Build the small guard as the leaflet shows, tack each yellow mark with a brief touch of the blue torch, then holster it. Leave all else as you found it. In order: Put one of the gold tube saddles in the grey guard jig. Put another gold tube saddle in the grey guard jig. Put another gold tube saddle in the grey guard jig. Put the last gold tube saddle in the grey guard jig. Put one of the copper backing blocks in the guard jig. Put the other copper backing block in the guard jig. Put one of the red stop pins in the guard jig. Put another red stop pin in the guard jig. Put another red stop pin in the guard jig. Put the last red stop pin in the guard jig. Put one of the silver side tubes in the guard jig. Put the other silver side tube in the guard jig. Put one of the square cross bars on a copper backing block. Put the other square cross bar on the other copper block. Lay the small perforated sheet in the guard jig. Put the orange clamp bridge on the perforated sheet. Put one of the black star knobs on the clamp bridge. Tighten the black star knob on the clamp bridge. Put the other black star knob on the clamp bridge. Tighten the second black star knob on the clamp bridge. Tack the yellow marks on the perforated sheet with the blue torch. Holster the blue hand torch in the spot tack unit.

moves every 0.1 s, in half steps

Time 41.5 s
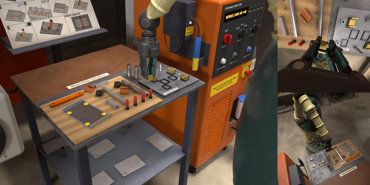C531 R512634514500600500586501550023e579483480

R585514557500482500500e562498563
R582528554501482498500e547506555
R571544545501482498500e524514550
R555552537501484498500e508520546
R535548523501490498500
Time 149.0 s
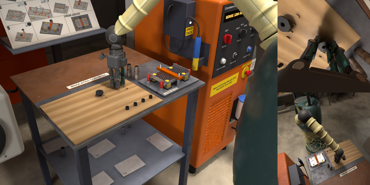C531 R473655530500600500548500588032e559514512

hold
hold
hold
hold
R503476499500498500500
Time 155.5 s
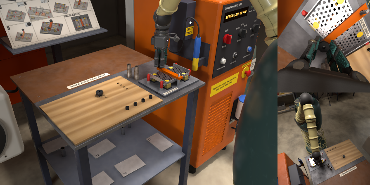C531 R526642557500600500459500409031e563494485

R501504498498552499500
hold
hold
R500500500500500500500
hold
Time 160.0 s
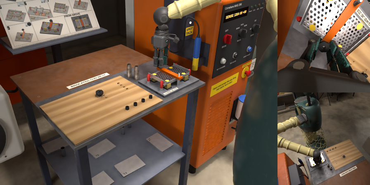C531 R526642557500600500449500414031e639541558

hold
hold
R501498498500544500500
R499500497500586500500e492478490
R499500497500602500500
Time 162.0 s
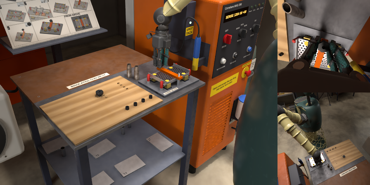C531 R527642557500600500584500554031e609502527

R499500497500616500500
R499500497500616500500
R499500497500616500500e430474436
R499500497500616500500
R499500497500614500500
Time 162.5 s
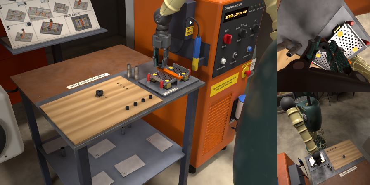C531 R527642557499600500585500447031e590494509

R499500497501614498500e426492434
R499500497499616497500
R499500497498616499500
R499500497499614497500
R499500497499614497500e424514437
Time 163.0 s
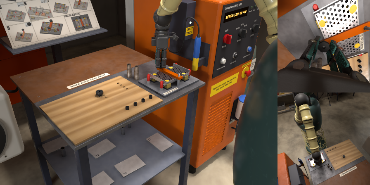C531 R526642557500600500489500401031e569493491

R499500497498610499500
R499500497498572499500
hold
hold
R500500500500500500500
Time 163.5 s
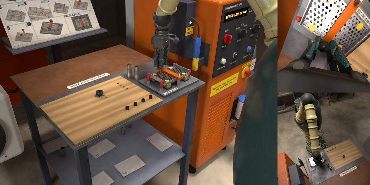C531 R526642557500600500448500414031e560496483

hold
hold
hold
R499500497500496500514
R499500497500488500500
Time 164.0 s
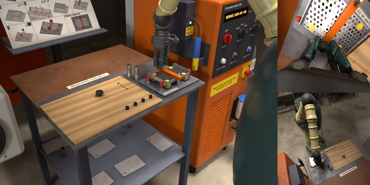C531 R526642557500600500450500413043e560496483

R499500497500450500500
R501500498500408500500
R502500501500388500500e570486561
R500498500500384500500
R498498499500384500500e575494564
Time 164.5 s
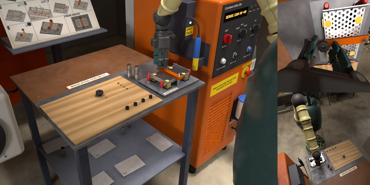C531 R526642557500600500539500408045e574493495

R498498499500384500500
R500500500500384500500
R502500501500386500500e574512566
R500498500502384501500
R500498500500384500500
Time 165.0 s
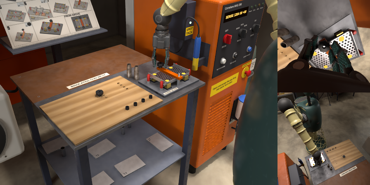C531 R526642557500600500600500507045e598496517

R501500498500386500500e573530570
R498502499500386500500
R500500500500386500500e569542565
R500500500500384500500
R500500500500386500500e565552560
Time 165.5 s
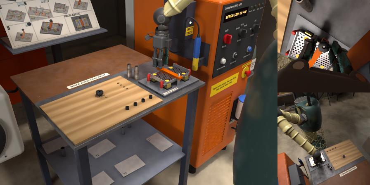C531 R526642557500600500547500588045e613505531

R498500499500386500500
R499500497500388500500
R501500498500388500500e549554549
R501500498500390500500
R500500500502392501500e539552538
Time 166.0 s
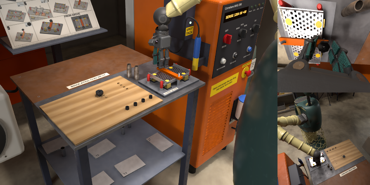C531 R526642557500600500444500583045e627520545

R498500499500392500500
R498498499500394500500
R498498499500394500500e526544527
R501500498500394500500
R501500498500394500500e522540522
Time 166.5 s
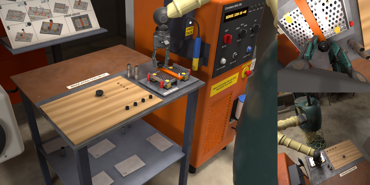C531 R526642557500600500400500495045e635532553

R499500497500396500500
R498500499502396501500e515534517
R500500500502396501500
R501500498500404500460
R499500497500440500460e507520507
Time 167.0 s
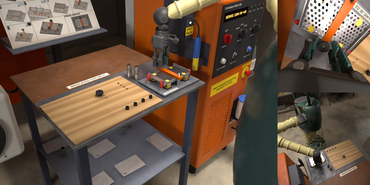C531 R526642557500600500445500416035e639541557

R498500499500478500460
R499500497500496500490
R499500497500502500490
R499500497500502500490
hold
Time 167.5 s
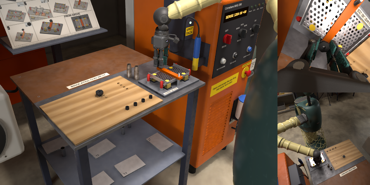C531 R526642557500600500449500414031e639542558

hold
hold
R499500497500544500500
R499500497500586500500e489476491
R499500497500602500500
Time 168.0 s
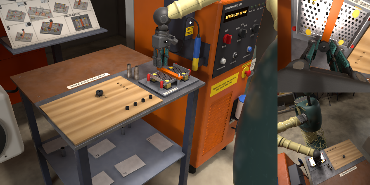C531 R526642557500600500418500443031e638539557

R499500497500606500500e486470486
R499500497499606502500
R499500497499606502500
R499500497497606501500e480462479
R498500499498606499500e480464479
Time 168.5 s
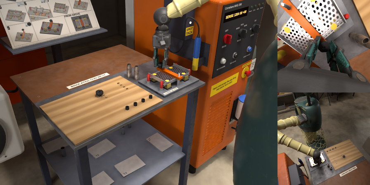C531 R527642557500600500408500540031e634530552

R498500499500606500500
R498500499500608500500e469454470
R499500497498610499500
R498500499498610499500e462450463
R497500498498610499500
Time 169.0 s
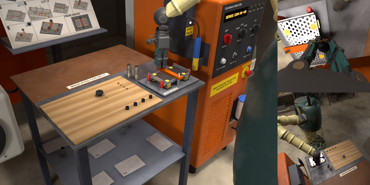C531 R527642557500600500489500599031e625517543

R497500498498612499500e452448453
R497500498498616499500
R499500497498616499500e443450445
R499500497500616500500
R499500497500616500500e435458440
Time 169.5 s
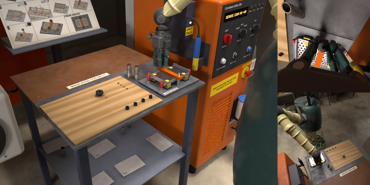C531 R527642557500600500584500554031e610502528

R498500496500616500500
R498500496500616500500
R498500496500616500500e430474436
R499500497500616500500
R499500497500616500500
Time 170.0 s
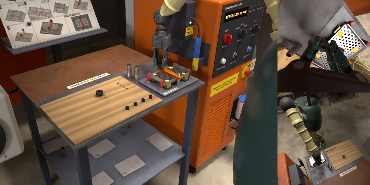C531 R527642557500600500585500447031e591494510

R499500497498614499500
R499500497498616499500e427496437
R499500497499616497500
R499500497499616497500e424506437
R499500497498616499500
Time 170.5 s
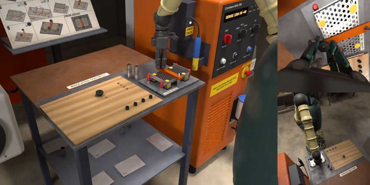C531 R526642557500600500489500401030e571493493

R499502497498610499500
R499500497498570499500
R498500496498524499500
R499500497
hold
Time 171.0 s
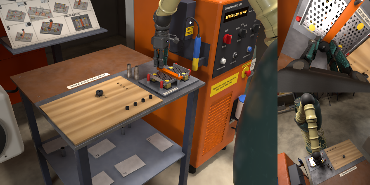C531 R526642557500600500448500414030e560495484

R499500497498498499514
hold
R499500497498490499500
R501500498500452500500
R500500500500410500500e559486552
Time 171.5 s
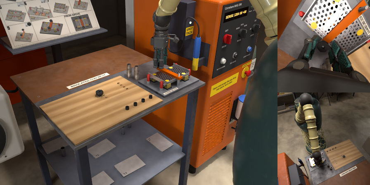C531 R526642557500600500472500404045e563495486

R502500501500390500500
R500498500500384500500
R499500497500384500500e575496564
R498498499500384500500
R500498500500384500500
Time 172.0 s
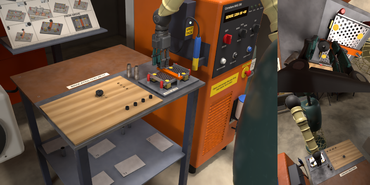C531 R526642557500600500574500433045e583493503

R500500500500384500500e574512569
R498500499500386500500
R500500500500386500500
R500500500500384500500e577532568
R500500500500386500500
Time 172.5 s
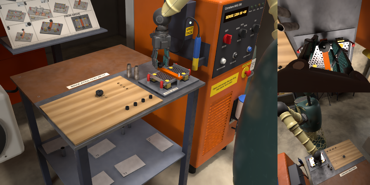C531 R526642557500600500588500547045e607501525

R500500500500386500500
R499500497500386500500e568546564
R499498497500384500500
R500500500500384500500
R500500500500386500500e554558553
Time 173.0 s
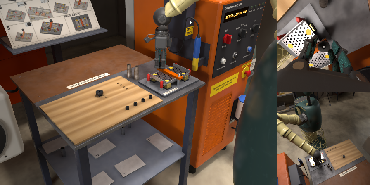C531 R526642557500600500507500600045e620511538

R498500499500390500500
R500500500500390500500
R501500498500390500500e538552537
R499500497500392500500
R499500497500394500500e529546529
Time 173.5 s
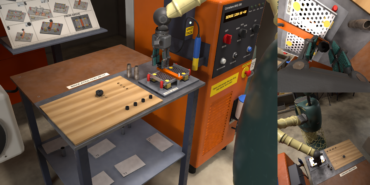C531 R526642557500600500416500555045e631526549

R499500497500394500500
R500500500500396500500e523540523
R500498500502396501500
R501500498500398500500e517536518
R499500497500398500500
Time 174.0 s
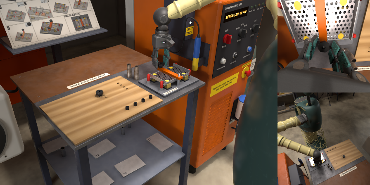C531 R527642557500600500409500459045e637537556

R498500499500398500500e513532516
R498498499500400500460
R500500500500432500460
R501500498500472500460
R499498497500494500490
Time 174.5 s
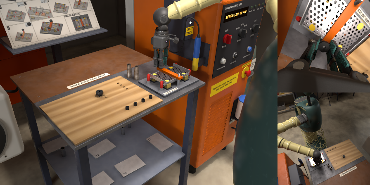C531 R526643557500600500449500414030e639542558

R499498497500500500490
R499498497500502500490
hold
hold
hold
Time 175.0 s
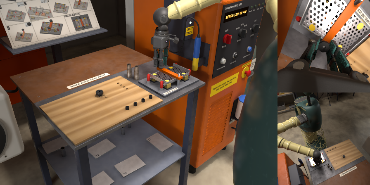C531 R526643557500600500448500414030e639542558

R501498498500542500500e498494496
R499498497500586500500
R499500497500600500500e491474489
R499500497500600500500
R499500497500602500500
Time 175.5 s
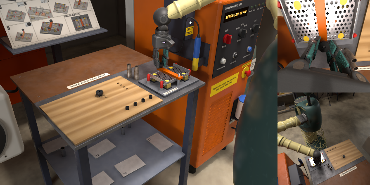C531 R526643557500600500402500478030e637537556

R499500497500604500500e485468483
R499500497500606500500
R499500497499606502500
R498500496499606502500e479460477
R498500496500608500500
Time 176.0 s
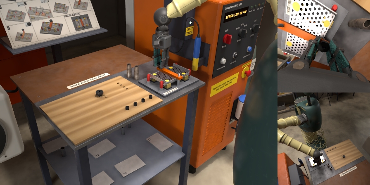C531 R527643557500600500431500572030e632526550

R497500498500610500500e469454470
R497500498500610500500
R497500498498610499500
R497500498498612499500e455448456
R497500498498614499500
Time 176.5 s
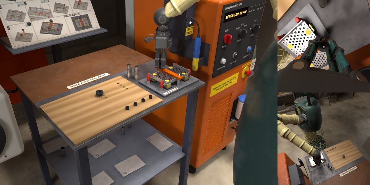C531 R527643557500600500530500595030e621512539

R498500499499616502500e445448446
R497500498500616500500
R497500498498616499500e436456441
R497500498500616500500
R498500499500616500500e432464436
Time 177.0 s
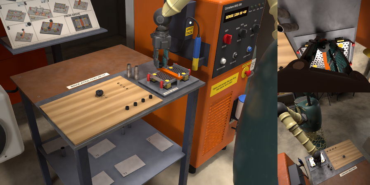C531 R527643557500600500599500514030e603499522

R499500497500614500500
R499500497500616500500
R499500497500616500500e428482435
R499500497500616500500
R499500497500614500500
